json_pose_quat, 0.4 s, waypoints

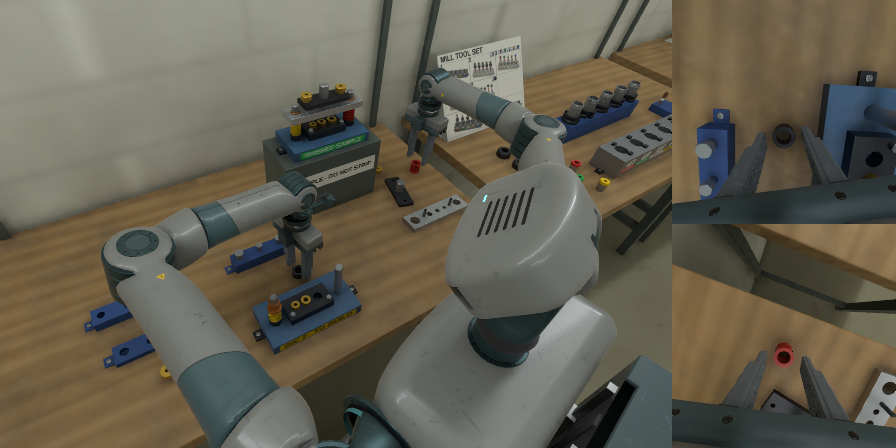R 616 -660 60, 0 0 -100, -100 0 0, 49. L 536 -90 28, 0 0 -100, -100 0 0, 51. Base. Camera 29 303 862, 48 -49 -72, -68 -73 5
{"right": {"position": [0.616, -0.660, 0.060], "rotation": [0.002, 0.706, -0.708, 0.001], "gripper": 0.049}, "left": {"position": [0.536, -0.090, 0.028], "rotation": [0.001, 0.709, -0.705, -0.001], "gripper": 0.051}, "base": [0.000, 0.000, 0.000]}

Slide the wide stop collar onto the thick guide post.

{"left": {"position": [0.536, -0.090, 0.016], "rotation": [0.000, 0.709, -0.705, -0.001]}}
